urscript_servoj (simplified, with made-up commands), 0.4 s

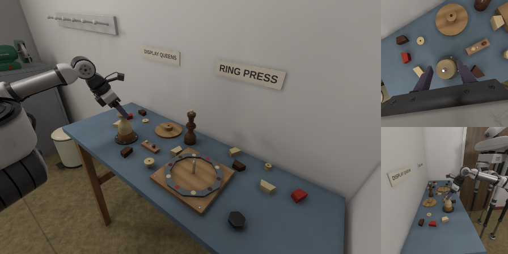R joints -92 85 77 119 88 76 -1, 685 193 136, 43 -20 -88, -43 -90 -1, 59. Torso joints 646. Base. Camera 189 -365 498, 77 36 -52, 45 -89 5
servoj([-1.6074, 1.4889, 1.3382, 2.0720, 1.5423, 1.3234, -0.0104])
rq_move(119)
set_torso([0.646])
set_base([0.000, 0.000, 0.0000])

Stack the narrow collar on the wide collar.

servoj([-1.4765, 1.4927, 1.3388, 1.9072, 1.5618, 1.3249, 0.0279])
rq_move(126)
set_torso([0.653])
